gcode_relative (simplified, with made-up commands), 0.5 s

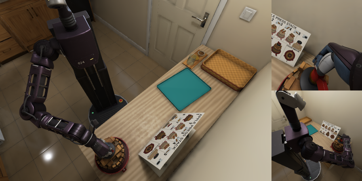R 599 -56 282, 8 36 -93, 93 30 20, 0, tips 18 37 68, 15 39 104, 5 37 63, -8 34 56, -19 33 50. Base. Camera 786 10 1066, -48 22 -85, 44 90 -2

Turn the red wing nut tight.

G91 G1 X16.4 Y-30.5 Z-0.3
